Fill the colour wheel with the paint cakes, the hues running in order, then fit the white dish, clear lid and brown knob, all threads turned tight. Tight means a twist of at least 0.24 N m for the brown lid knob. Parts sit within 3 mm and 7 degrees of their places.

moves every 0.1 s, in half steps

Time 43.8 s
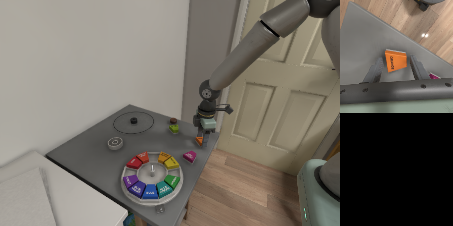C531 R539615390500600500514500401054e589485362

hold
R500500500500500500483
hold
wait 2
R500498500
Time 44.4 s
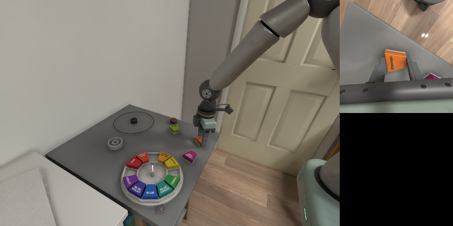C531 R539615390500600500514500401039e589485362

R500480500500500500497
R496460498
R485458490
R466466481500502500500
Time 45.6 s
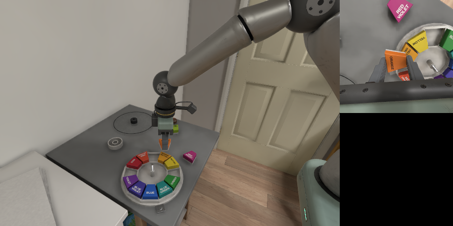C531 R498603368500600500504500400039e572494351

R449516472
R469518483
R487510494
hold
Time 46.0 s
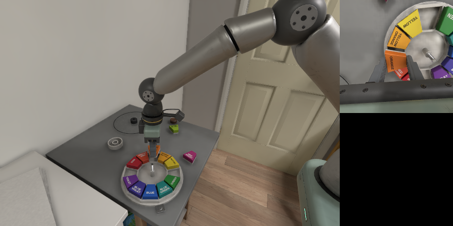C531 R491606364500600500503500400039e566499349

hold
hold
R500512500
R500524500
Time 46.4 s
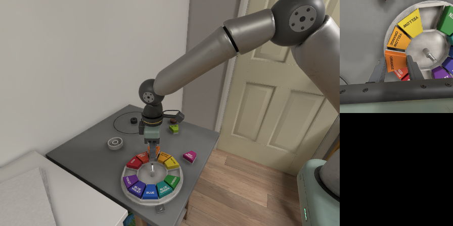C531 R491608364500600500503500400039e565499349

R500528500
R500522500
R500518500
R500512500
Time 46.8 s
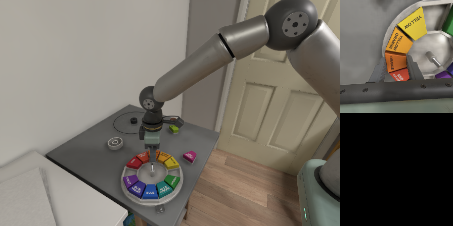C531 R491612364500600500503500400039e564502350

R500506500
hold
hold
R500502500500502500515
hold
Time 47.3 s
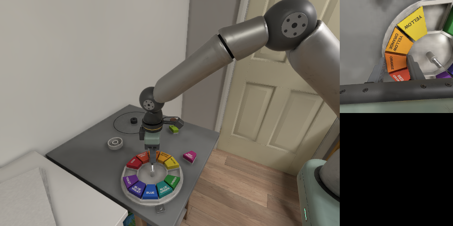C531 R491613364500600500502500400042e563502350

R500500500500500500500
hold
R500488500
R500472500
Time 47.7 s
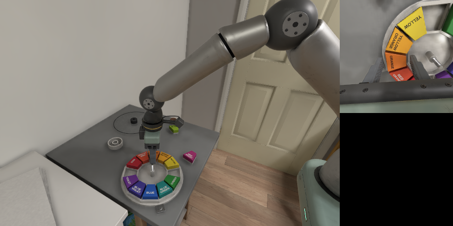C531 R491611364500600500502500400054e564501350

R504462507500498500500
R510466522500496500500
R519476549500492500500
R531480577500488500500
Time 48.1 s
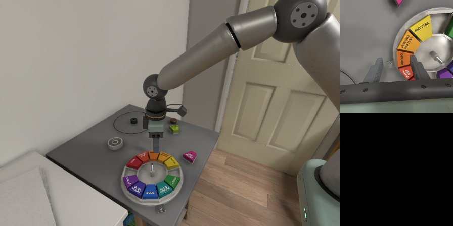C531 R494604372500600500507500400054e568498352

R541488594500486500500
R543494598500486500500
R542500596500486500500
R541508597500484500500
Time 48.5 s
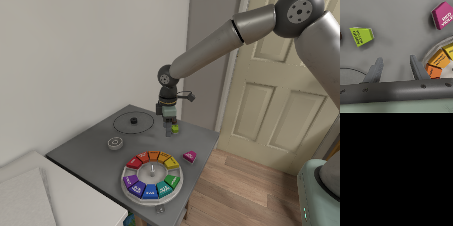C531 R502603391499600500516500401054e574496362

R539514591500486500500
R535518579500488500500
R526520561502490499500
R517522541502494499500
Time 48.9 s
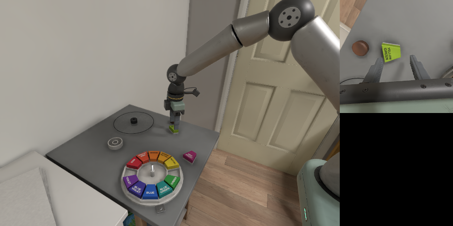C531 R510607409500600500527500404054e577499372

R508516521
R502508508
R500502500500500500500
hold
R500500500
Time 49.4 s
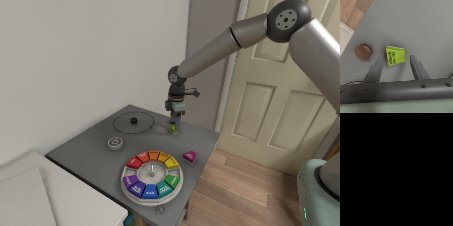C531 R511609411500600500527500404054e577501374

R500508500
R500522500
R500528500
R500524500
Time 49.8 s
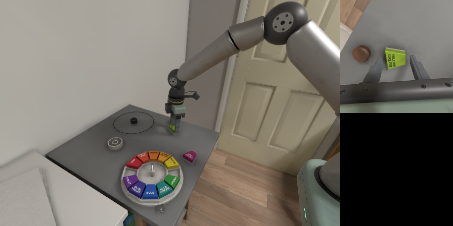C531 R511612411500600500527500404054e576502374

R500516500
hold
hold
hold
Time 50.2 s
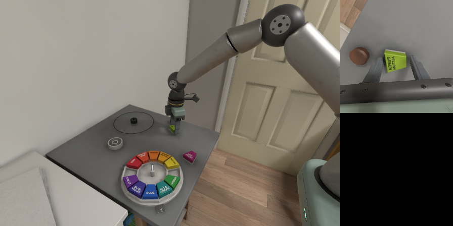C531 R511615411500600500527500404054e575503375

R500500500500500500483
hold
hold
hold
R500488500500500500497
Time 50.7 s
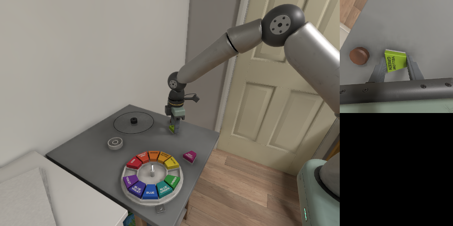C531 R511615411500600500527500404039e575503375

R500468500
R501458490500508500500
R499464475500520500500
R498472445500542500500
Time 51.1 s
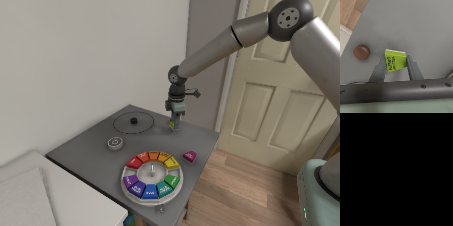C531 R511608408500600500520500402039e577499371

R499476415500568500500
R497478395500584500500
R496482391499588498500
R497486393499590498500
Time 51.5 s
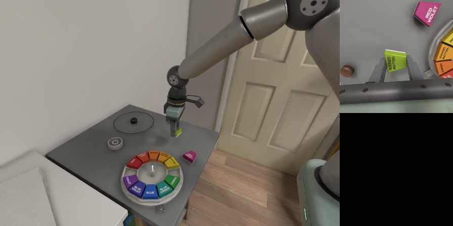C531 R510603387500600500462500407039e576491355

R497492393500590500500
R497498393500590500500
R497502393500588500500
R497506400500582500500
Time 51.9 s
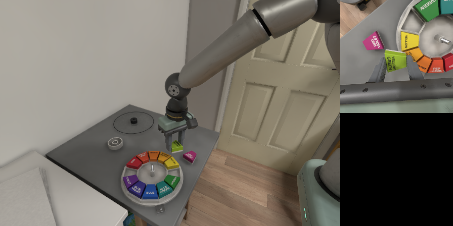C531 R510602363500600500412500452039e576487338

R497510411498572501500
R498512434498556501500
R500514456500538500500
R500512477500520500500
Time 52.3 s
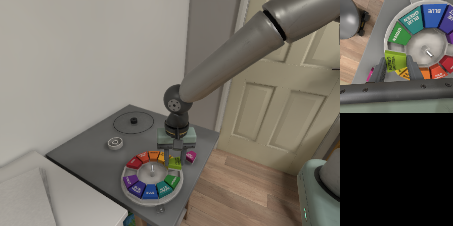C531 R509605348500600500400500494039e575487328

R499506491
hold
R500500500500500500500
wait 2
R501512502
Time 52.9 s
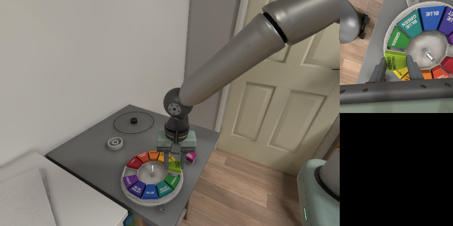C531 R509606346500600500400500497039e575487327

R501526502
R498528501
R500522500
R500518500
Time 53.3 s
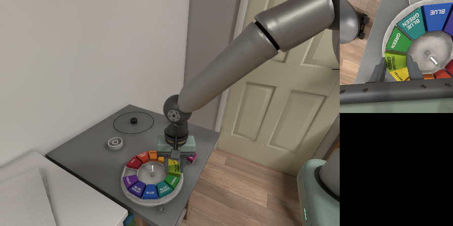C531 R509611347500600500400500497039e572490328

R500514500
hold
hold
R500502500500502500515
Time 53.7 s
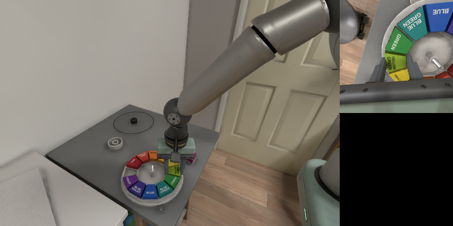C531 R509613347500600500400500497039e571490328

hold
R500500500
hold
R500496500
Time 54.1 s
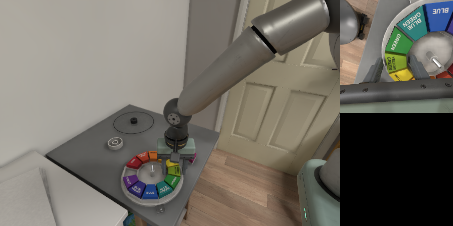C531 R509613347500600500400500498054e571491328

R500480500
R501462502500496500500
R510462513500484500500
R522474529500468500500
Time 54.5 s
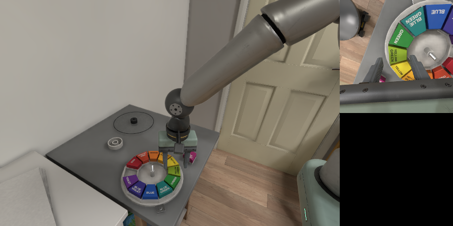C531 R511606349500600500401500489054e574487329

R540486553500444500500
R555496570500424500500
R556506572499422498500
R547512561501432497500
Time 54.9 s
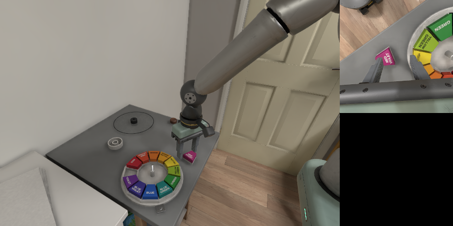C531 R520606361500600500416500445054e581483339

R531518542502452499500
R519518524500472500500
R509512511500488500500
hold
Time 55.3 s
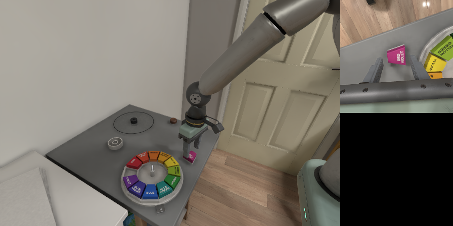C531 R525609368500600500433500426054e582484344

R500500500500500500500
hold
R500504500
R500516500
R500528500
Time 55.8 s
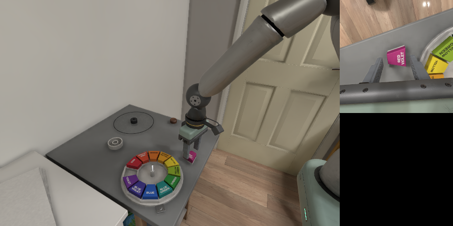C531 R525610368500600500433500426054e581484345

R499528498
R499520498
R500510500
hold
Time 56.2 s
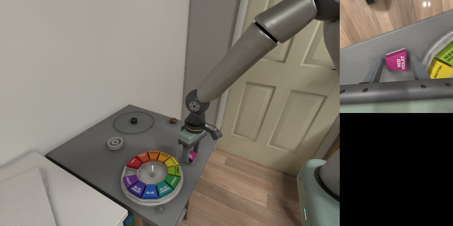C531 R525615368500600500433500426054e579486346

hold
hold
R500500500500500500483
hold
hold
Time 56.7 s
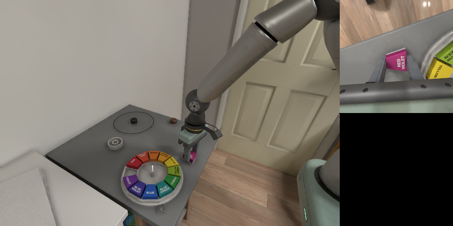C531 R525615368500600500433500426039e579486346

R500500500500500500497
R500488500
R500468500
R491450496500504500500
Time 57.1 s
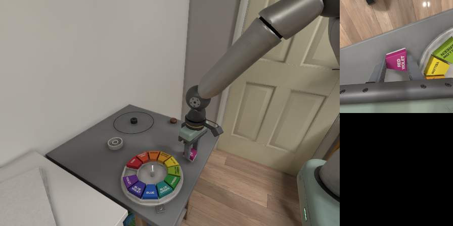C531 R525610368500600500432500426039e580485345

R472442488500512500500
R446442476500524500500
R416448463500538500500
R396462457500546500500
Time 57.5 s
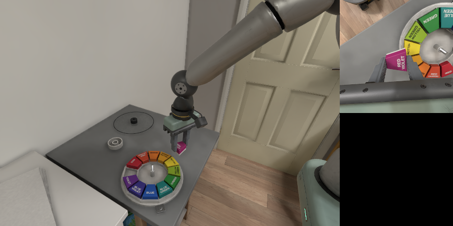C531 R514599363500600500420500440039e580484339

R390476455500548500500
R392488454500548500500
R392502454500548500500
R399518457501544502500
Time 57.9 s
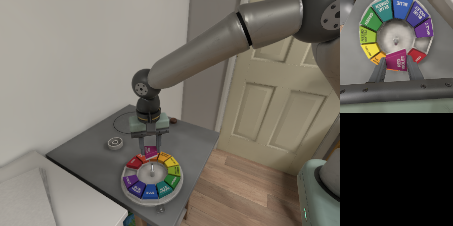C531 R489596353501600500404501473039e566495333

R412528461501538502500
R432534470499530503500
R455540482499520503500
R479534492501510502500
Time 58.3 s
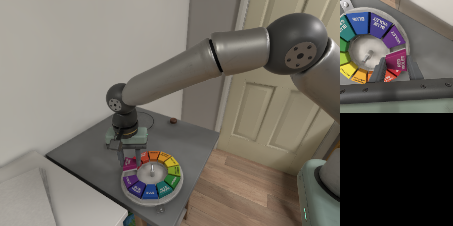C531 R474605346500600500400500497039e555509329

R494516497500504500500
R498502501
hold
hold
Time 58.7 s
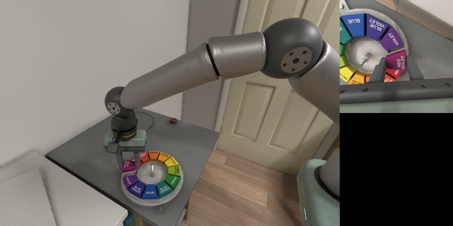C531 R473606346500600500400500498039e554510329

R500512500
R500524500
R500528500
R500522500
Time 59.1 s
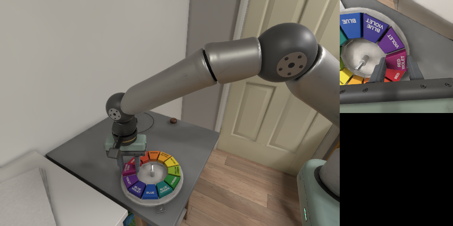C531 R473610346500600500400500498039e553512329

R500518500
R500512500
R500506500
hold
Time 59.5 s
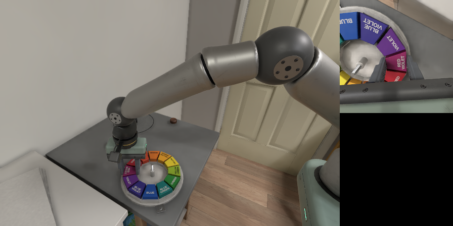C531 R473613346500600500400500498039e552514329

hold
R500500500500500500533
hold
hold
hold
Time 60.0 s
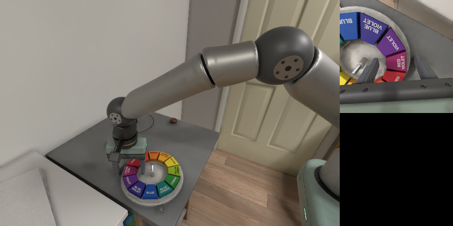C531 R473613346500600500400500498072e552514329

R500496500
R500480500
R498464504501498502500
R489460516502486503500
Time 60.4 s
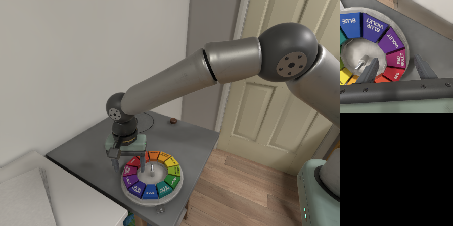C531 R473609346500600500400500497072e553512329

R477468536503470505500
R458478566507448508500
R442488592511428510500
R436500605512420509500
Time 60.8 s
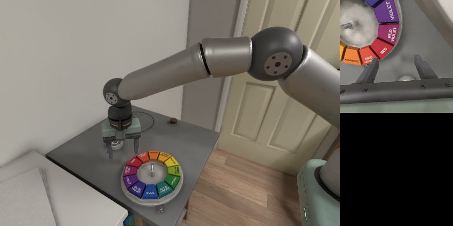C531 R464603360493600504408496460072e551515338

R437506602515420510500
R441514590515428510500
R452520577514440508500
R467526554510458506500
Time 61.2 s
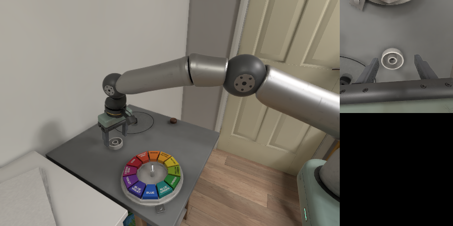C531 R452606380484598508443498418072e547531351

R479524531506474503500
R489514513
R498506504503498501500
R499500498
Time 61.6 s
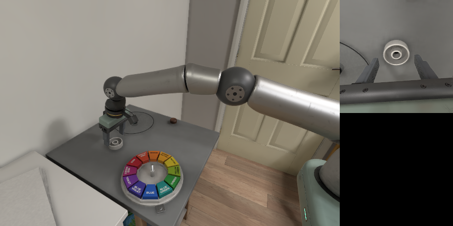C531 R449610385482598509453500412072e545537353

hold
hold
R501514502
R501526502
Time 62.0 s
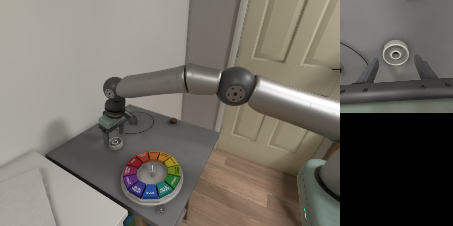C531 R449610384482598510453500412072e545538353

R501526502
R498518501
R500510500
hold
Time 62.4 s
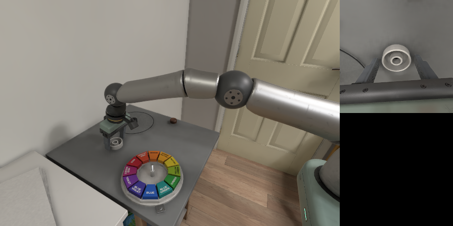C531 R449615385482598510453500412072e545540353

hold
hold
R500500500500500500483
hold
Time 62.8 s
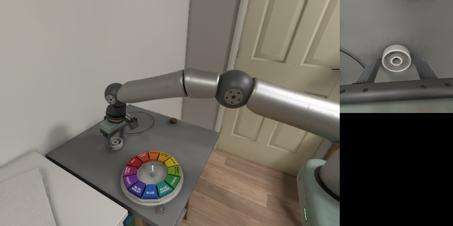C531 R449615385482598510453500412057e545540353

hold
hold
R500496500500500500497
R500480500
R501460497
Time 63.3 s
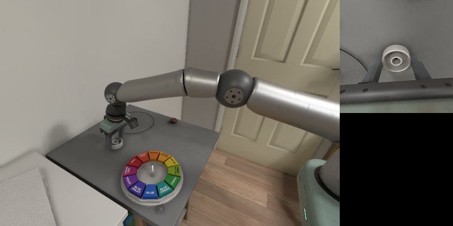C531 R449613385482598510453500412057e545539353

R514454487500504500500
R530460473500508500500
R552460451500516500500
R574460433500522500500
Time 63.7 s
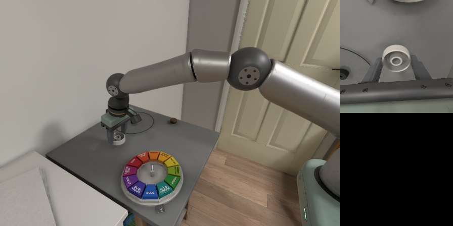C531 R456604378482598511447500415057e550522348

R584464423500524500500e553386432
R589470422499526498500
R589478422499526498500
R587486423499526498500
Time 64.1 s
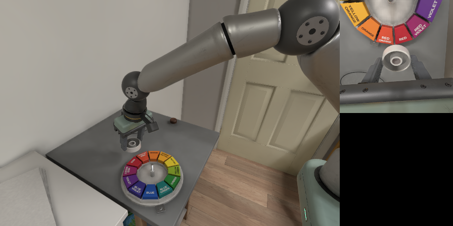C531 R475597361484598514432499427057e563499333

R577494429499524498500
R565500441499520498500
R547508458501514497500
R529512474501508497500
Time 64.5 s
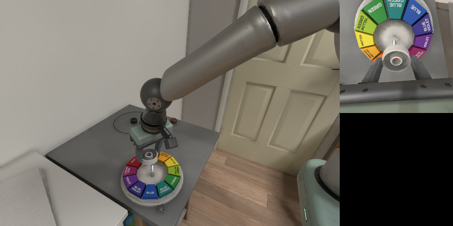C531 R489597348487598516421500438057e571490324

R514510487499504498500
hold
hold
hold
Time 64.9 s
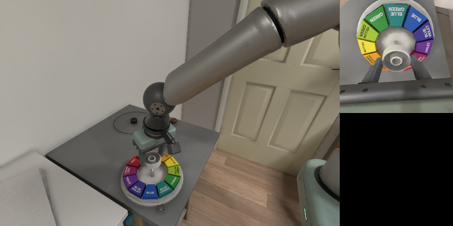C531 R491598347488598516420500440057e572490323

R500518500
R500534500
R500538500
R500532500501500502500
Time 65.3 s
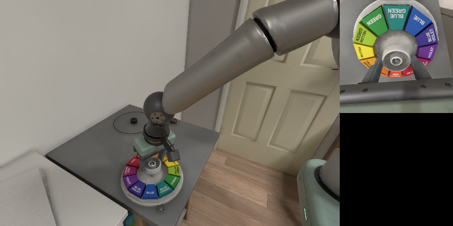C531 R491604347488598516420500440057e569492323

R500528500
R499524498
R500524500
R500524500
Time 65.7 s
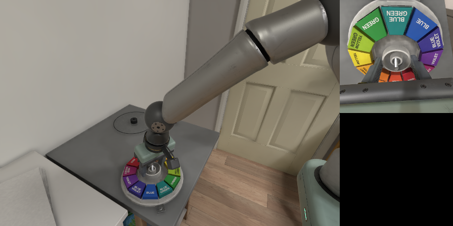C531 R491610347487598517420500440057e567495322

R500520500
R500514500
R500508500
hold
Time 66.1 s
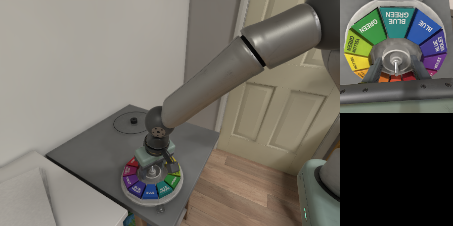C531 R491613347487598517420500440057e565496322

hold
R500500500500500500511
hold
hold
hold
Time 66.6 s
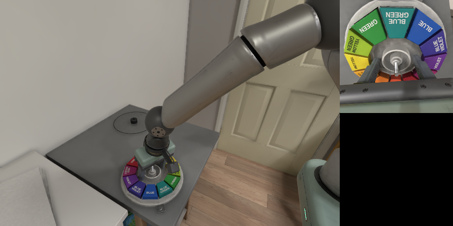C531 R491613347487598517420500440068e565496322

R500496500
R500480500
R499462503
R494464517500494500500
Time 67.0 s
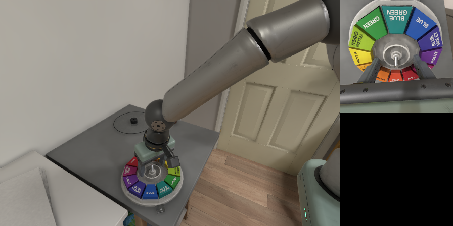C531 R490607347487598517421500439068e567494322

R485474541500488500500
R470484576499480503500
R458488603500472504500
R454490615500468504500
